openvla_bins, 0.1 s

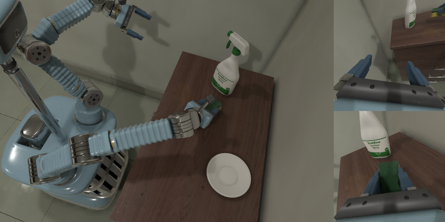R 164 -16 896, 54 -26 80, 75 59 -31, 47. L -102 -378 1058, 86 36 36, -33 93 -14, 94. Camera 1668, 7 -53 -84

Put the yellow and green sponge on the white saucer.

132 144 119 126 136 139 120 128 128 128 128 128 128 255
